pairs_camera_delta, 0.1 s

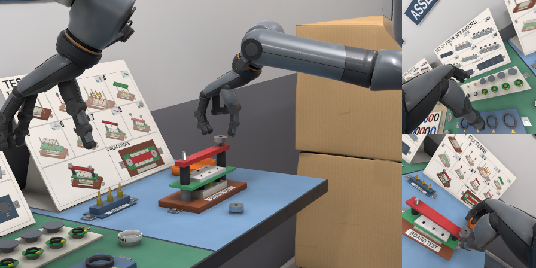R 38 -12 1434, 2 98 20, -85 -9 52, 45, tips 16 16 123, 26 77 124, 6 77 125, -13 40 66. L -224 8 981, 3 98 21, 98 2 -22, 96, tips 17 13 122, 29 -106 123, 6 -107 125, -18 -107 121. Camera 419, -3 -98 -20

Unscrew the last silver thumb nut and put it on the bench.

R: position x=+2 y=+6 z=+3 rotation rx=-0.1 ry=+0.0 rz=+0.1 grip=-1 thumb thumb_x=+0 thumb_y=+1 thumb_z=+0 index index_x=+0 index_y=+0 index_z=+0 middle middle_x=+0 middle_y=+0 middle_z=+0 ring ring_x=+0 ring_y=+0 ring_z=+0 | L: position x=+2 y=-1 z=+2 rotation rx=-0.1 ry=+0.1 rz=+0.1
